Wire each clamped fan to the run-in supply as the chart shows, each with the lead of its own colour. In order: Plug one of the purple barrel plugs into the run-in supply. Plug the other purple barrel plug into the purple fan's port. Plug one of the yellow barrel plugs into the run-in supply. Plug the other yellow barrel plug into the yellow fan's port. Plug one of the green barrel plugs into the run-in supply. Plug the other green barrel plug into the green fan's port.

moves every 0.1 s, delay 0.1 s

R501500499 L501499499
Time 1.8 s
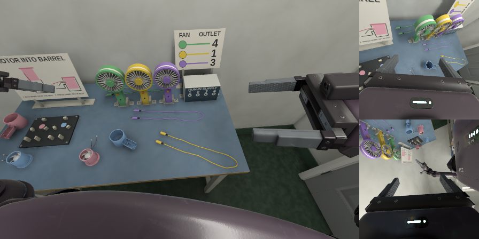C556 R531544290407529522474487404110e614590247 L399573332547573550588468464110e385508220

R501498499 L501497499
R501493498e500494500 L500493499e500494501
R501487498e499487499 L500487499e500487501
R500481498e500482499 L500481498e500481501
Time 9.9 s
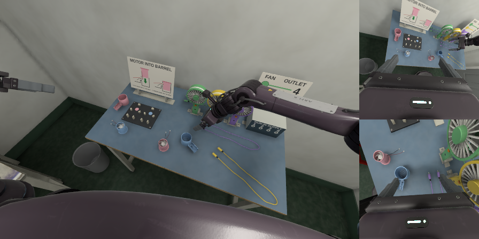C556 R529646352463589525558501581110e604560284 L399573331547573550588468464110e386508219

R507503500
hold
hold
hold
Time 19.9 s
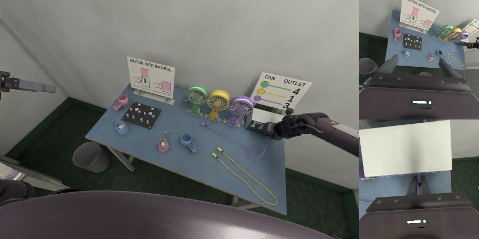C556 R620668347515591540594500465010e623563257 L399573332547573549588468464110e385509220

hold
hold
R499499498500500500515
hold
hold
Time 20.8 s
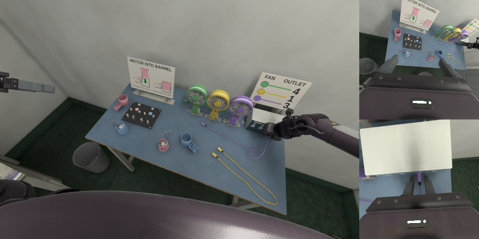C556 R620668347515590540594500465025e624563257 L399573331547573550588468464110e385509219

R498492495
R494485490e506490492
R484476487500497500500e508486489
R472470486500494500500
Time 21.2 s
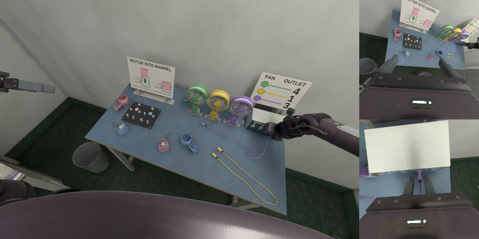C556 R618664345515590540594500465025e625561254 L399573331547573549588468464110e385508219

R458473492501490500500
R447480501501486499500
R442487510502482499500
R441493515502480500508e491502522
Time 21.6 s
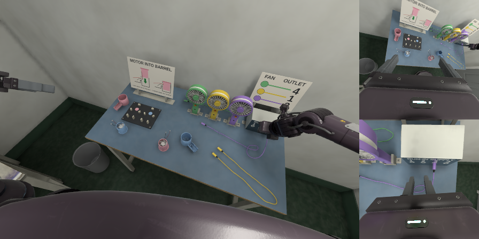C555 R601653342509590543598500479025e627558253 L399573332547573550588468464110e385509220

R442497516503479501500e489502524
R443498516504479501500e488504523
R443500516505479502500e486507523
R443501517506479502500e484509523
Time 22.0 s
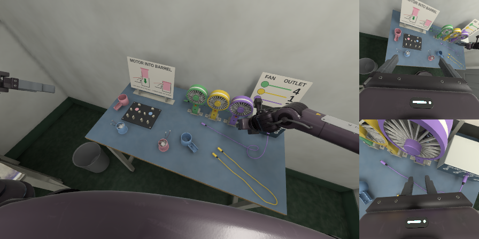C556 R575651349495588548599500510033e623559262 L399573331547573549588468464110e385508219

R443504518507480502500e481511524
R445509519507481503500e478513525
R452519518506484502500e475517524
R462524516505488502500e473518522
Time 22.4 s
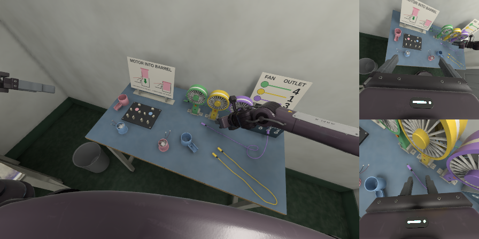C556 R550654358477583551592501540033e614564272 L399573331547573550588468464110e385509219

R476522511
R490517506
R498511502501500500500
R501506500
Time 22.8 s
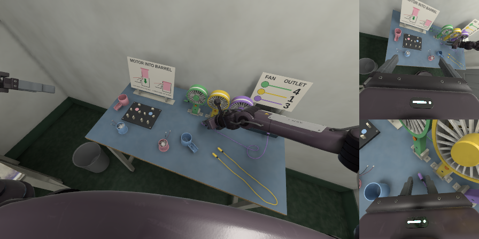C556 R538663363470580552587500550033e606570279 L399573331547573550588468464110e386508219

hold
hold
hold
R500503501
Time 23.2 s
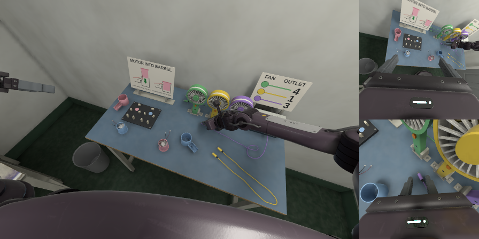C556 R538665364470580552586500550033e605571279 L399573331547573550588468464110e386508219

R500507502
R499513503
R499518504
R498521505
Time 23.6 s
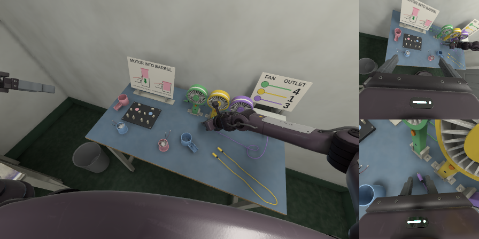C556 R538670365470580552587500550033e602573280 L399573331547573550588468464110e386508219

R498520505499500500500
R498515503
R499509502
R500504500
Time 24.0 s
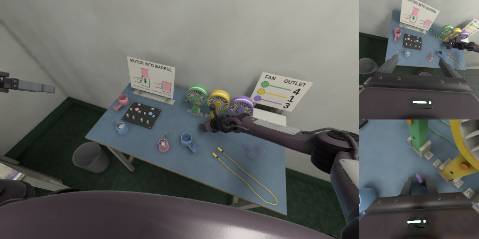C556 R537678367470580551586500550033e596578282 L399573331547573550588468464110e386508219

R501502499
hold
hold
hold
R501500499500500500467
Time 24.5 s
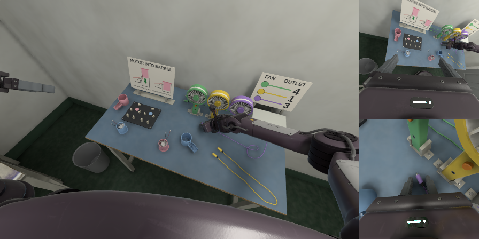C556 R537678368470580552586500550033e595579282 L399573331547573550588468464110e386508219

hold
hold
hold
hold
hold
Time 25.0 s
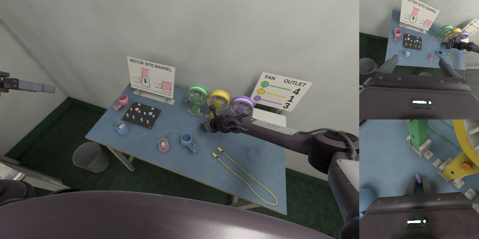C556 R537678368470580552586500550011e595579282 L399573331547573550588468464110e386509219

R500500499
hold
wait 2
R500497498
R499494496
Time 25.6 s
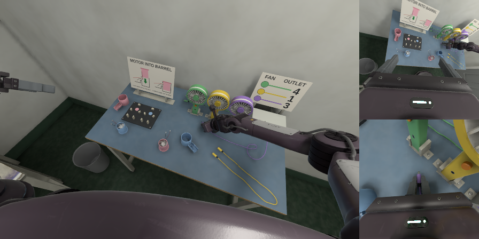C556 R537678368470580552586500550010e595579282 L399573331547573550588468464110e386509219

R498485493e508491500
R498477488500501500500e514487497
R502467481499506500500e521484493
R506460473497513500500e524482489
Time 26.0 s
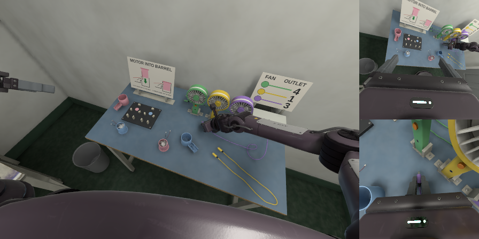C556 R536671364471580552587500549010e600576281 L399573331547573550588468464110e386508219

R514461469496518499500
R523468468496522498500
R533480469497524499500
R540490471498525499500
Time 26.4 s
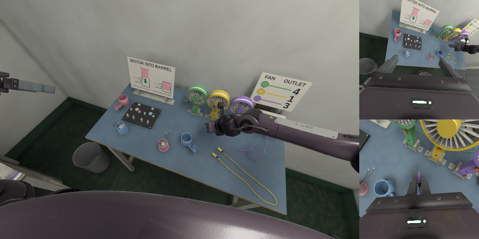C556 R541657353485583553597501526010e610569275 L399573331547573550588468464110e386509219

R546500479500525499500e514499482
R549508490502525499500e510500486
R546517506504523499500e502506494
R540522520504520499500e493511504
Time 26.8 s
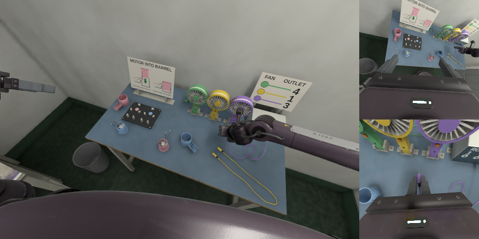C556 R563657344509583555599500484010e617569266 L399573332547573550588468464110e385509219

R529522526504515499500e488512510
R519518526503510500500
R511512519
R506506511501501500500
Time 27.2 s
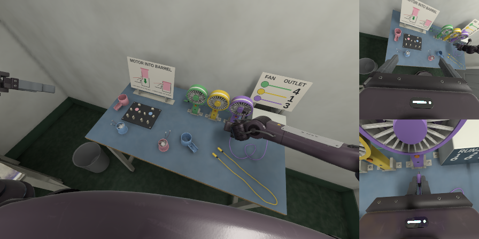C556 R574666355521580556594500465010e613573269 L399573331547573549588468464110e385508219

R503502505
R502502502
hold
hold
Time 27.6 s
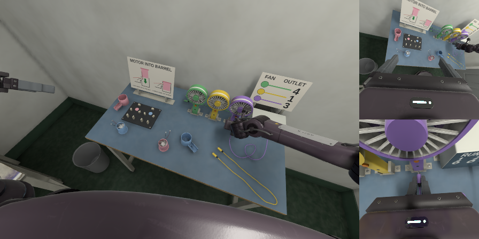C556 R575668358521580557594500465010e611574270 L399573331547573550588468464110e386508219

hold
hold
R501498503
R502497507
R502497507
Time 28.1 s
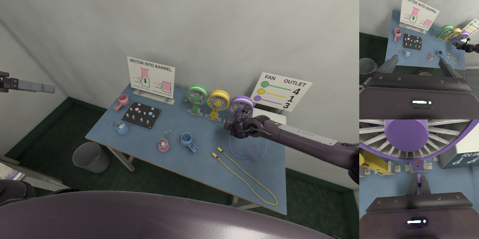C556 R575668359521580557594500465010e611574271 L399573331547573550588468464110e386508219

R503499506
R503500506
R503499506
R503498507
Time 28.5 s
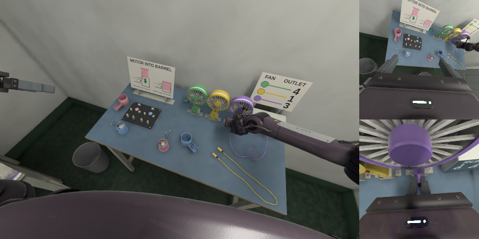C556 R576667362521580556594500465010e610575272 L399573331547573550588468464110e386509219

R504498509
R505498511
R506498513
R506497514
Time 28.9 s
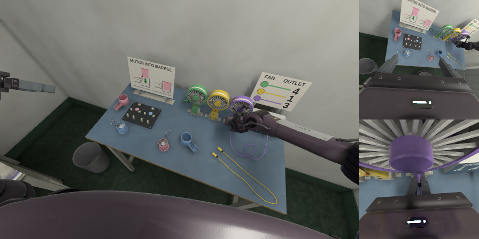C555 R577667364521581555594500465010e609575274 L399573332547573550588468464110e386509220

R505497512e496497506
R505497512
hold
hold
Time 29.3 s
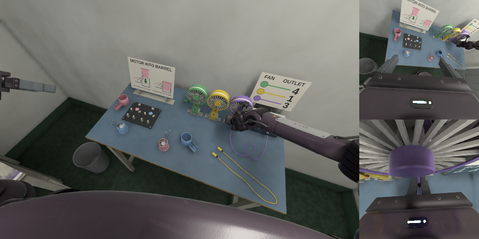C555 R577668366520581554594499465010e608575276 L399573332547573550588468464110e386509221

hold
R504497508
R502497504
R501498501
R499498498
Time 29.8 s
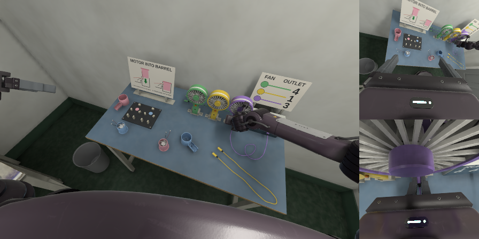C555 R577668365521581555594500465010e609574274 L399574332547573550588468464110e385509220

hold
R499498498
hold
hold
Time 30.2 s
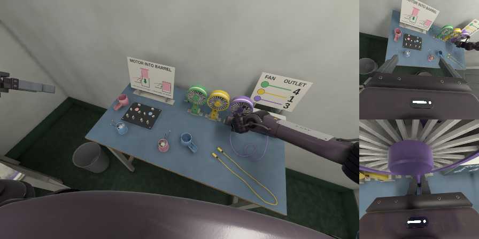C556 R577668363521580556594500465010e609574273 L399573331547573550588468464110e385508219

R500499498500500500500
hold
hold
R500499498
R500499498500500500515
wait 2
